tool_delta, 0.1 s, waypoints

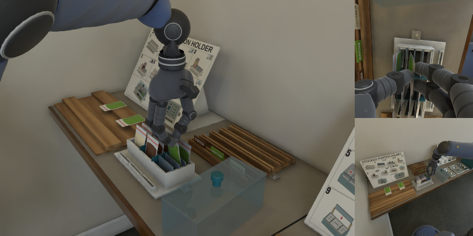R -17 400 729, -2 100 4, -82 0 -57, 0, tips 0 -13 175, 15 10 177, -15 8 177. Base. Camera 518, 0 44 90, 100 1 0

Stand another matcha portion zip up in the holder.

R502498529501499499500t500504498i500498499m500498499 B500500500
